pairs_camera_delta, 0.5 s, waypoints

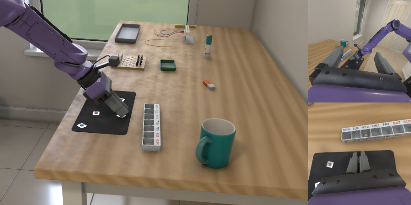R -92 22 1003, 62 67 40, 8 45 -89, 10. L -227 -359 1118, 34 50 -80, -94 13 -32, 94. Camera 499, 6 -89 -45

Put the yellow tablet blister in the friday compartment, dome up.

R: position x=+22 y=-12 z=-40 rotation rx=+1.0 ry=-10.9 rz=-6.1 grip=-3 | L: position x=+0 y=+0 z=+0
